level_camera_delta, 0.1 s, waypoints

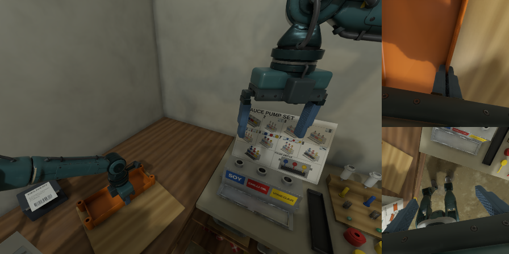R 165 166 263, 0 100 0, 100 0 -1, 110. L -265 582 379, -1 100 -1, 73 0 -69, 3. Base. Camera 1430, 0 51 86, 100 0 0

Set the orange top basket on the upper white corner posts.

R500500500 L500480500501501500497 B499500500
